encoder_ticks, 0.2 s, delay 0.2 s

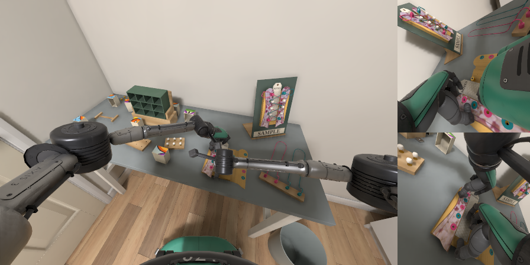R joints 62 40 -91 116 24 -86 101, 413 -86 3, -6 3 -100, 95 -32 -7, 32, tips 15 14 108, 16 79 108, 6 43 74, -10 40 66, -21 39 59. L joints 75 13 -97 70 72 -34 2, 531 -102 9, 5 -2 -100, -50 86 -4, 24, tips 19 -18 106, 17 -70 107, 6 -44 74, -10 -40 66, -22 -39 60. Torso joints 282. Base. Head 0 41. Camera 117 0 538, 69 0 -72, 0 -100 0
2752,2498,1008,3363,2326,1065,3199,32,15,14,108,16,79,108,6,43,74,-10,40,66,-21,39,59,2900,2195,949,2846,2862,1662,2073,24,19,-18,106,17,-70,107,6,-44,74,-10,-40,66,-22,-39,60,282,0,0,2048,2048,2517

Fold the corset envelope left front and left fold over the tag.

2743,2491,1000,3339,2337,1085,3188,39,14,13,109,16,89,114,6,43,74,-10,40,66,-22,39,59,2900,2195,953,2841,2877,1660,2052,24,17,-18,106,17,-70,107,6,-44,74,-10,-40,66,-22,-39,60,281,0,0,2048,2048,2517
